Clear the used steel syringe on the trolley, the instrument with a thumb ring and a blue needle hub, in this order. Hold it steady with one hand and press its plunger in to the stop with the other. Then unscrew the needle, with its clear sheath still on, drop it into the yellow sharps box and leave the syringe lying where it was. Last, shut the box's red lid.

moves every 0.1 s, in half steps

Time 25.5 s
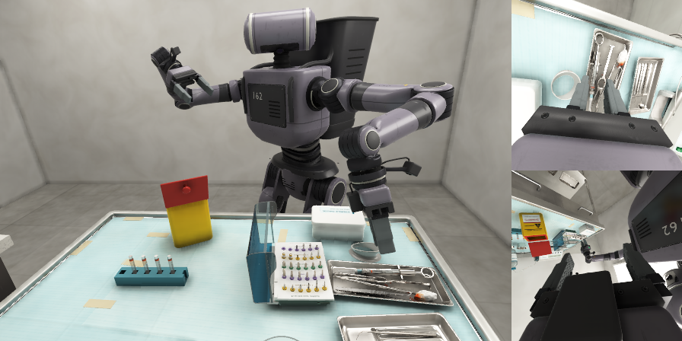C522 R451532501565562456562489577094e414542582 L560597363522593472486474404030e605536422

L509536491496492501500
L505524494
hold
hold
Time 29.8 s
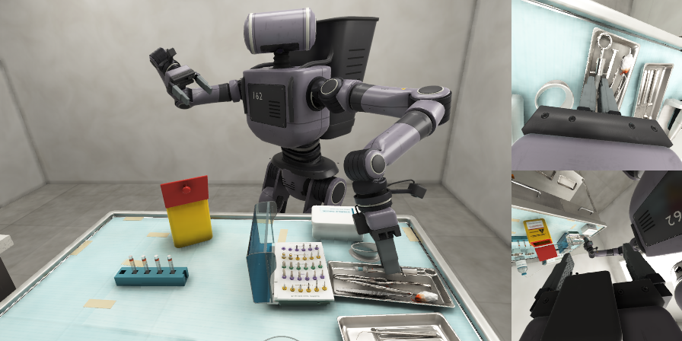C522 R449531500566560455568477569094e414542583 L562604359522593470485473405011e603538421

R475494493535544463488 L483424507494514499500
R470492489542550452500 L473408514489524498500
R468490486549552445496 L462400520487530499500
R466490487551550441500 L457408523488534497500
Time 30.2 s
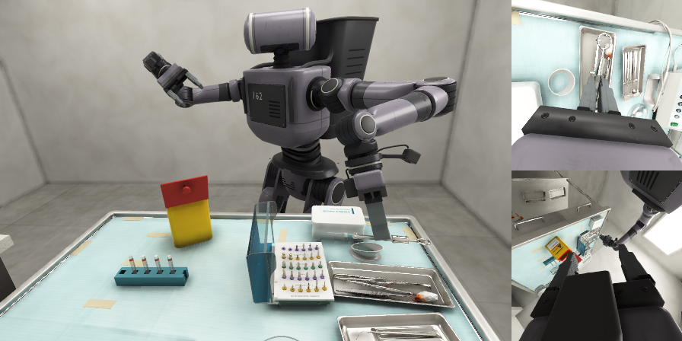C522 R443529498569551449570435529078e414541586 L556585363516590460468466412011e607533423

R465492486553550440495 L453418524489536495500
R465492486553548440500 L444432528489542495500
R465492486550544442495 L433438533491548494500
R465492486546542445500 L418444544491558491500
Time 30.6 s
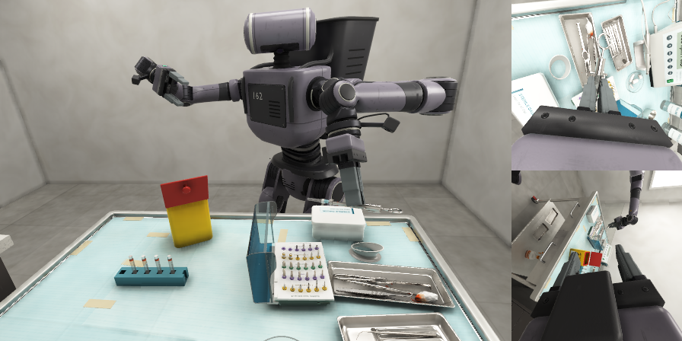C522 R435528495571541443537409480068e414540588 L544571369506586450440463429011e607533423

R465492486545538446495 L405450549491566491500
R468492486543534447500 L390458556490574490500
R469494488540532449496 L384464561486578488500e448532468
R468494486538530450500 L385468563482578486500e441530469
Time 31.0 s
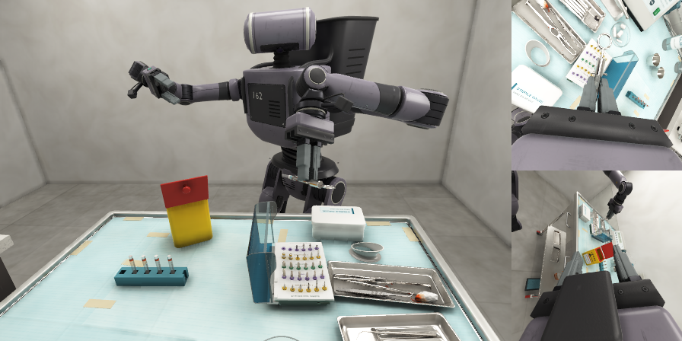C522 R429526492570533436493415448059e414539588 L521562381484582445410466474011e599539418

R466492487535528453493 L391472561481574487500e436524472
R469494488535524456500 L399474558480568485500e434524473
R471492487531522458492 L402474558478568484500
R472496488530520459500 L404470562474568481500
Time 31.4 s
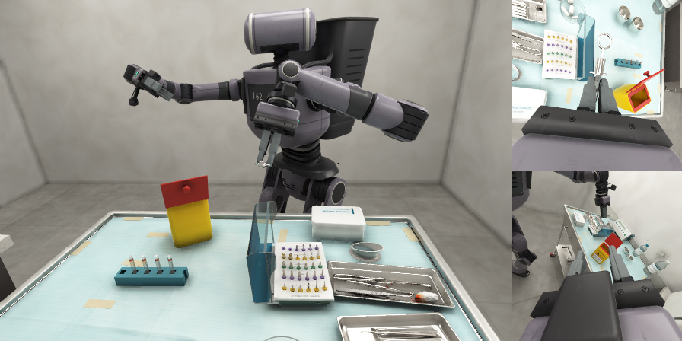C522 R422525489568526432458437434044e414537588 L499557394466577446406477527011e584544412

R469494488528518460492 L402468566473570480500
R469494488526516464500 L403466567472570478500
R469494488526514461493 L402464570471574477500
R470496485529514457500 L405460573468574476500
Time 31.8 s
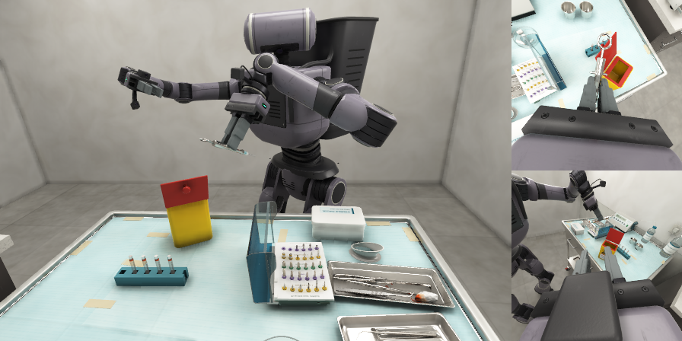C522 R415524487567521429437467430029e414536585 L479550408452574452431502572011e565545409

R469494481529516452492 L406458578467576474500
R474494477531514451500 L407458579464574474500
R480498475533514449500 L408456581463576475500
R486500473531512451500 L411456579462574478500
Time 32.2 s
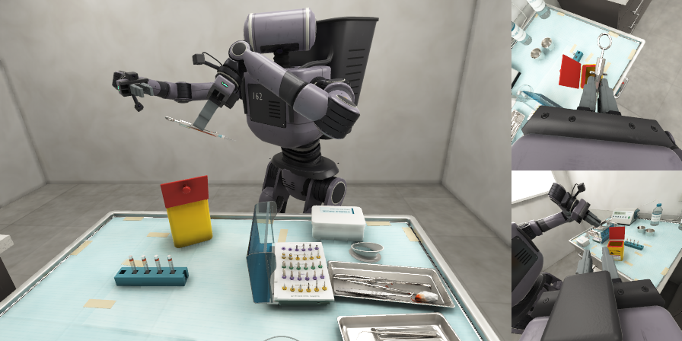C522 R410523482566514426425508435021e414535580 L459541424443573462481533592011e544539411

R492502471531512451500 L414456579460572479500
R498502470531510451500 L416456578459572480500
R507504468528510450500e500498490 L414456576458572483500e455474520
R511506467528510453500 L421458572459568488500
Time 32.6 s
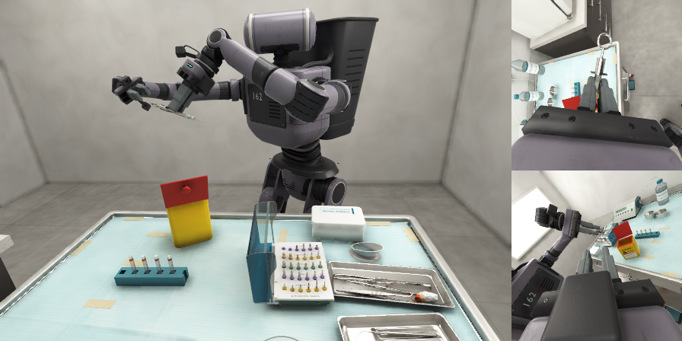C522 R410524475564506423431547446021e414535577 L441532440436572473532557575011e528529418

R515508470524508458500 L429462566462560488500
R516504474520506466500 L441468555467548492500
R513506481514504475500 L458478538478536496500
R509502489508502487500 L477486519487520499500
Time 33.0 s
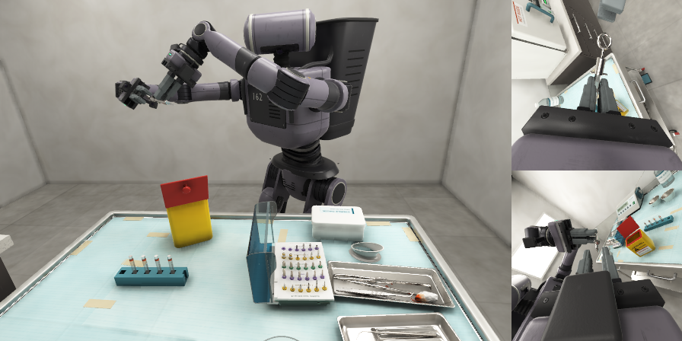C522 R413525470562502422442568456021e414536576 L430526450433571479556568548011e518523426

hold
hold
hold
hold
hold
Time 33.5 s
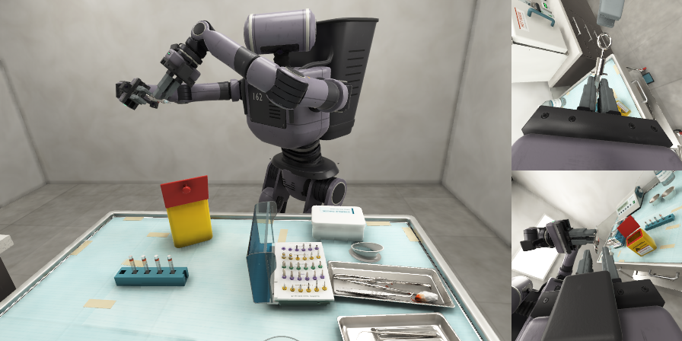C522 R413525470562502422442569456021e414536576 L429525450432570479556568547011e518522426

R507500495494500509500
R515500490489500515500
R525500477491500511500 L500500500
R527502469
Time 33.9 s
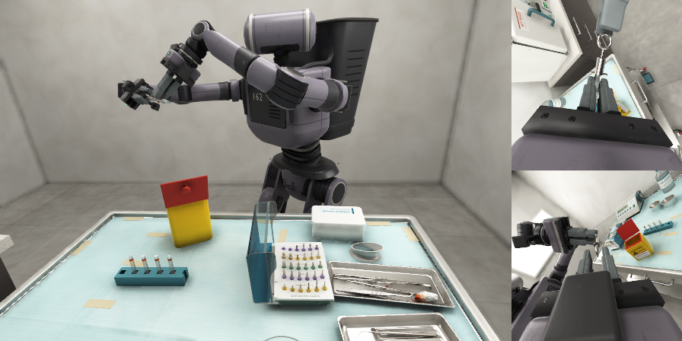C522 R417525467562503421437562453021e414536575 L429526450432570479556568547011e518522426

R520502473
R511500485
hold
hold
R500500500500500500479
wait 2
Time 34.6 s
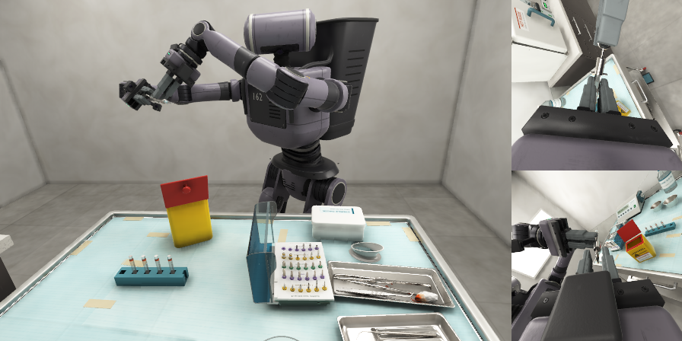C522 R419525464562503421437562453021e415536572 L429526450432570479556568547011e518522426

hold
hold
hold
L500500500500502500510
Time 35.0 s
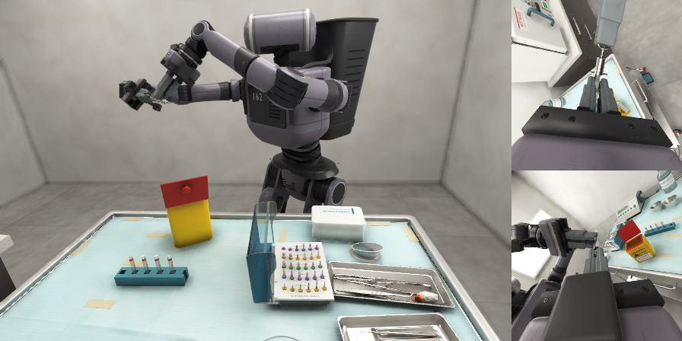C522 R419525464562503421437562453003e415536572 L429526450432571479556568547011e518522426

L500500500500502500507
hold
hold
hold
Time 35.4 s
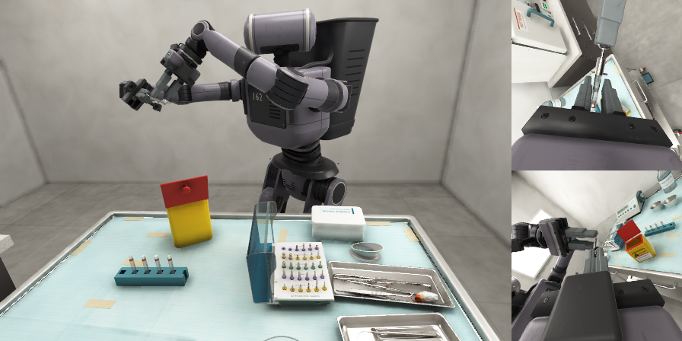C522 R419525464562503421437562453003e415536572 L429526450432571479557568547021e518522426

hold
hold
L494504499
L492508499
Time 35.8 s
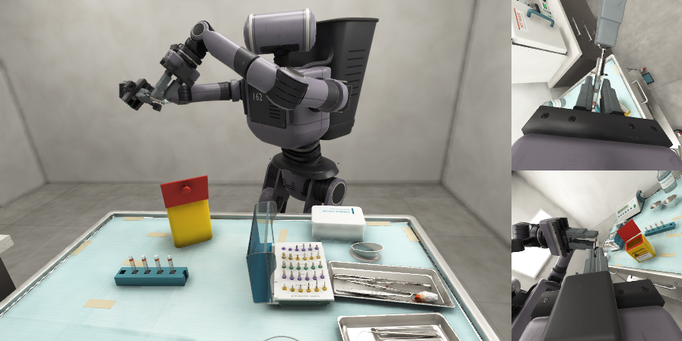C522 R419525464562503421437562453003e415536572 L429526450432571479557568547018e518522426

L493510497
L496506498
hold
hold
L500500500500500500482
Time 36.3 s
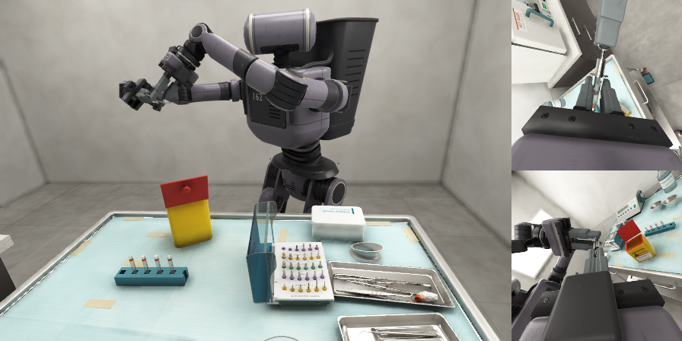C522 R419525464562503421437562453003e415536572 L428527450432571479557568547018e517523427

hold
hold
hold
R502500499
R505500494
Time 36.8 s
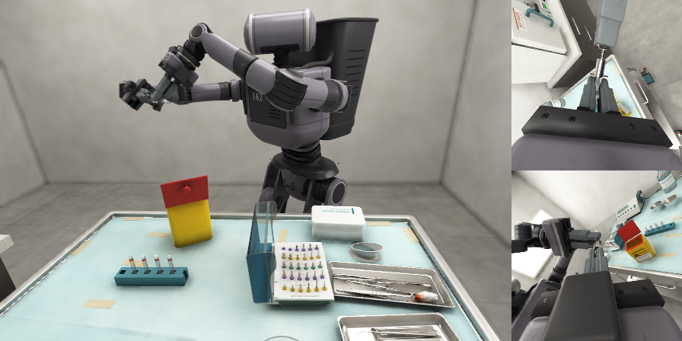C522 R419525464562503421437562453003e415536572 L428527450432571479557568547011e517523426

R511500487
R516500481
R521500478
R524500475
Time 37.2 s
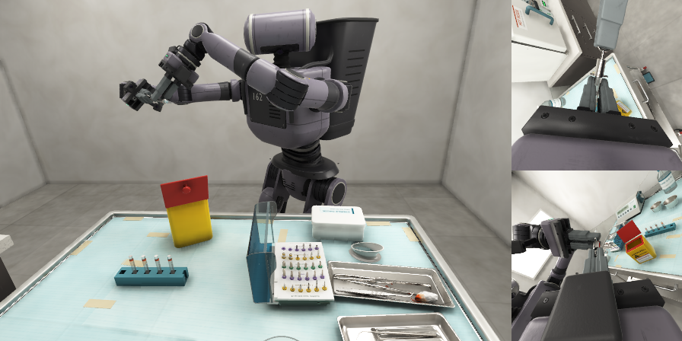C522 R420525462561503421437562453003e415536571 L428527448433571478557568547011e518523426

R524500475
R522500479
R519500482 L495500511501502502500
R518500484
